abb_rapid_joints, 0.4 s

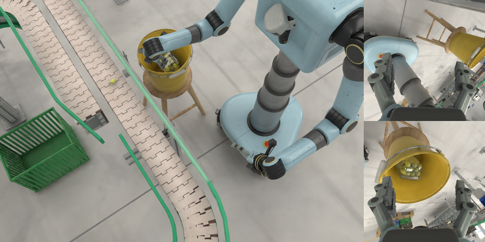R joints 20 9 89 -18 -110 -37, 451 -402 815, -10 -43 -90, 48 -81 34, 104. L joints -1 15 93 53 -89 20, 368 190 733, 2 -62 -79, 32 -74 59, 104. Torso joints 470. Camera 760 459 2064, -18 -37 -91, -83 55 -6
T_ROB_R: MoveAbsJ [19.5,9.4,88.7,-18.2,-110.2,-36.6], vmax, fine, tool0;
T_ROB_R: g_MoveTo 103.9;
T_ROB_L: MoveAbsJ [-0.5,14.6,93.1,52.6,-88.7,19.7], vmax, fine, tool0;
T_ROB_L: g_MoveTo 104.0;
Set_torso [469.7];

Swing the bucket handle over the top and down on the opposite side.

Stop;
